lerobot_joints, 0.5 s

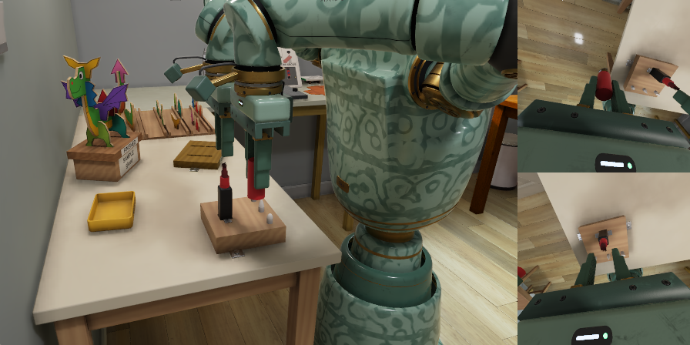R joints 126 -6 -105 77 -91 95 -133, 471 95 182, 0 1 -100, 3 -100 -1, 30. L joints 136 56 -114 113 142 -106 88, 464 275 198, -1 0 -100, 3 -100 0, 25. Torso joints 236. Base. Camera 626 780 426, -29 -88 -39, -95 30 2
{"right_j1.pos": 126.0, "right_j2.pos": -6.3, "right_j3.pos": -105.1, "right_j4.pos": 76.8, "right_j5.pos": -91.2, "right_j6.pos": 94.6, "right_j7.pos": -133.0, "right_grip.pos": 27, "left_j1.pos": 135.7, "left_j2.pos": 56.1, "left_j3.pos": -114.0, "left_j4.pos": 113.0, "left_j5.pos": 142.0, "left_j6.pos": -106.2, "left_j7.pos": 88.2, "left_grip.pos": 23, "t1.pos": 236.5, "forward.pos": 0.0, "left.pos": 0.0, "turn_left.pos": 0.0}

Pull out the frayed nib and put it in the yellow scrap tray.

{"right_j1.pos": 123.9, "right_j2.pos": -6.5, "right_j3.pos": -106.1, "right_j4.pos": 77.2, "right_j5.pos": -92.2, "right_j6.pos": 92.6, "right_j7.pos": -131.6, "right_grip.pos": 27, "left_j1.pos": 135.7, "left_j2.pos": 56.1, "left_j3.pos": -114.0, "left_j4.pos": 113.0, "left_j5.pos": 142.0, "left_j6.pos": -106.2, "left_j7.pos": 88.2, "left_grip.pos": 0, "t1.pos": 236.5, "forward.pos": 0.3, "left.pos": -0.1, "turn_left.pos": 0.0}
